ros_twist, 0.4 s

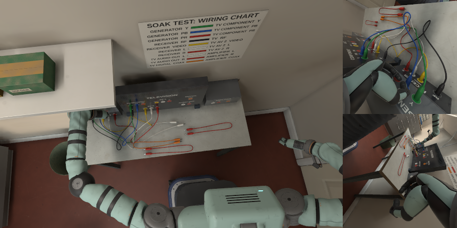R 345 -404 124, 39 -12 -91, 29 96 0, 8, tips 15 24 90, 15 54 92, 5 36 62. L 579 492 123, 40 33 -86, 5 93 38, 2, tips 19 -29 89, 15 -51 92, 5 -38 53. Base. Camera 224 171 1218, 28 -3 -96, -11 -99 0

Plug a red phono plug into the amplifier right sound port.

right_twist: {linear: {x: -0.002, y: 0.000, z: 0.001}, angular: {x: 0.00, y: 0.00, z: 0.00}}
right_gripper: {position: 0.008}
right_thumb: {thumb_x: 0.000, thumb_y: 0.000, thumb_z: 0.000}
right_index: {index_x: 0.000, index_y: 0.000, index_z: 0.000}
right_middle: {middle_x: 0.000, middle_y: 0.000, middle_z: 0.000}
left_twist: {linear: {x: -0.065, y: -0.064, z: 0.071}, angular: {x: -0.08, y: -0.10, z: 0.55}}
left_gripper: {position: 0.009}
left_thumb: {thumb_x: -0.006, thumb_y: 0.009, thumb_z: 0.003}
left_index: {index_x: 0.000, index_y: -0.006, index_z: -0.002}
left_middle: {middle_x: 0.000, middle_y: 0.001, middle_z: 0.018}
cmd_vel: {linear: {x: 0.000, y: 0.000}, angular: {z: 0.000}}
